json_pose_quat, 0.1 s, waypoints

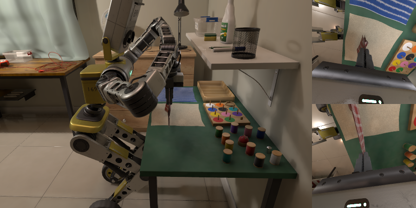R 296 -219 858, 0 0 -100, 100 -3 0, 2. L 306 -28 860, 0 0 -100, 100 -3 0, 2. Base. Camera 248 -1011 1212, -1 91 -42, 100 0 -3
{"right": {"position": [0.296, -0.219, 0.858], "rotation": [0.002, -0.719, -0.695, -0.001], "gripper": 0.002}, "left": {"position": [0.306, -0.028, 0.860], "rotation": [0.000, -0.717, -0.697, 0.001], "gripper": 0.002}, "base": [0.000, 0.000, 0.000]}

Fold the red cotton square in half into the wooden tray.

{"right": {"position": [0.293, -0.223, 0.859], "rotation": [0.002, -0.720, -0.694, 0.000], "gripper": 0.000}, "left": {"position": [0.305, -0.033, 0.860], "rotation": [0.002, -0.720, -0.694, -0.001], "gripper": 0.001}, "base": [0.000, 0.000, 0.003]}
